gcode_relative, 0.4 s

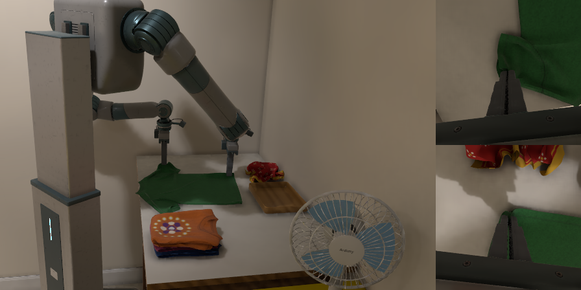R 634 -120 809, 5 5 -100, -69 -72 -8, 4. L 470 142 831, 5 5 -100, -70 -72 -7, 2. Base. Camera -801 -1210 1539, 74 60 -32, 64 -76 5

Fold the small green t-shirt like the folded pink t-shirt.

T1 G91 G1 X-7.4 Y-7.6 Z12.4 A3.1 B-3.0 C-0.2 S0.0
T2 G91 G1 X-24.9 Y-26.4 Z31.2 A3.2 B-2.9 C-0.1 S2.1
